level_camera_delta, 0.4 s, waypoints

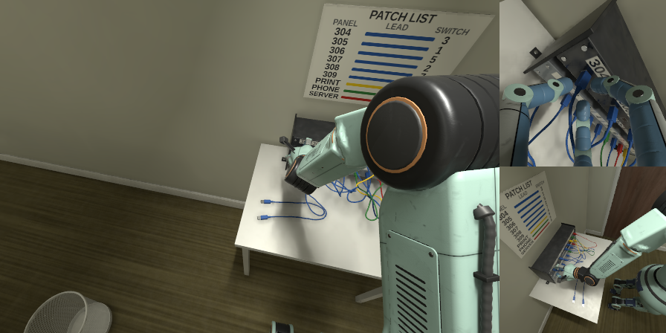R 194 577 522, 23 53 81, 93 -36 -3, 25, tips 0 -22 145, 17 10 146, -17 10 145. Base. Camera 758, 0 79 62, 100 0 0

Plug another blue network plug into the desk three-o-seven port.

R480485462497465497501t500500501i501501500m498500501 B499500500
